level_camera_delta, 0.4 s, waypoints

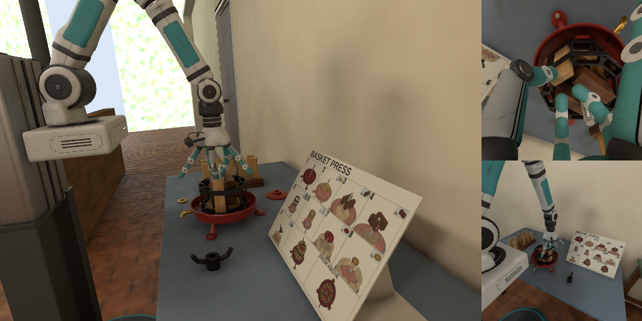R -94 272 897, 0 100 -1, 9 1 100, 28, tips 0 -22 146, 106 -34 135, 13 18 146, -13 18 146, -107 -34 134. Base. Camera 470, -2 26 97, 100 7 0

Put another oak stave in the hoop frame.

R480465581500494501501t500500500i507497494m501501500r500501500l493497494 B500500500
